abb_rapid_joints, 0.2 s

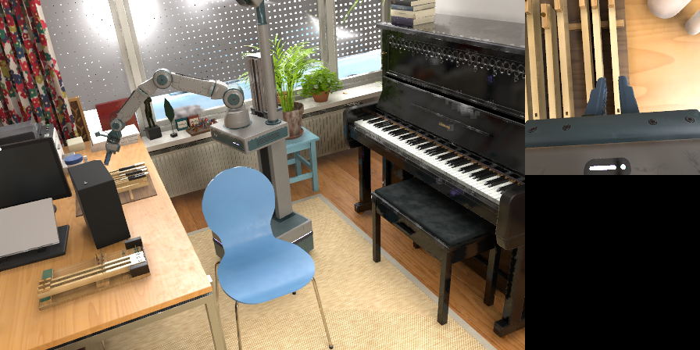R joints 33 62 6 70 6 20 -21, 718 -351 97, 47 -14 -87, -28 -96 1, 15. Torso joints 542. Base. Camera 1345 2052 1039, -51 -74 -44, -79 61 -12
MoveAbsJ [33.2,61.5,5.7,70.5,6.5,19.5,-21.4], vmax, fine, tool0;
g_MoveTo 15.5;
Set_torso [542.4];
Set_base [0.0,0.0,0.0];

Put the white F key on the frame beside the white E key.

MoveAbsJ [33.2,62.0,5.8,70.4,6.5,19.0,-21.5], vmax, fine, tool0;
Set_base [0.1,0.0,0.0];
